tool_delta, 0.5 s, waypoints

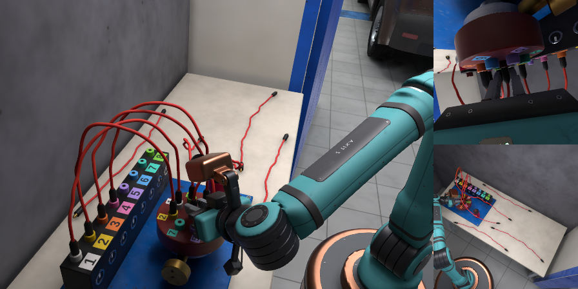R -2 556 584, -51 45 73, -82 0 -58, 21. Base. Camera 704, 4 56 83, 100 -7 0

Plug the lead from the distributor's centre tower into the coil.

R494475454501505501500 B500500500
